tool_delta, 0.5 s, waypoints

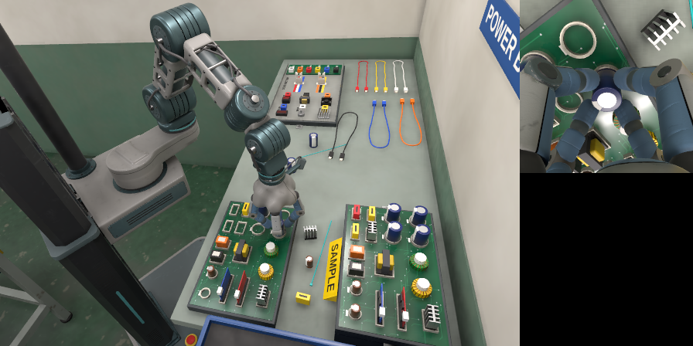R -32 664 528, 0 100 -1, -2 -1 -100, 29, tips 0 -23 157, 23 0 158, 0 25 157, -24 0 157. Base. Camera 1531, -8 68 73, 99 12 0

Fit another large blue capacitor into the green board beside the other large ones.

R520440452500501487512t500493501i507500500m500505500r495500500 B500500500
